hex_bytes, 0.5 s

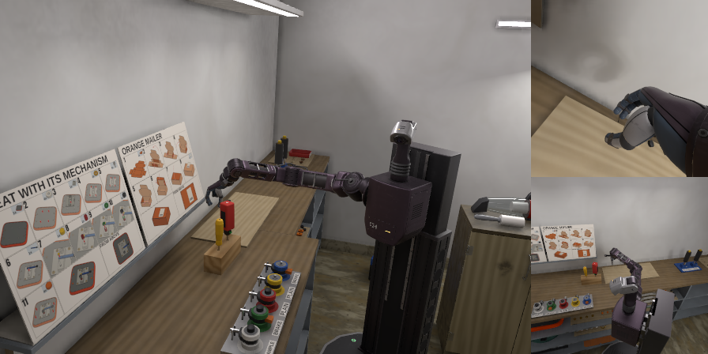R -192 686 1655, 1 100 -1, -89 1 45, 33, tips 12 17 105, 20 62 105, 5 62 105, -8 33 55, -18 32 50. Base. Camera 817, 1 32 95, 100 -4 0

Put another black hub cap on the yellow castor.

81786A9F2804800C5A984800800800800800800800800800800800800800800800800800800
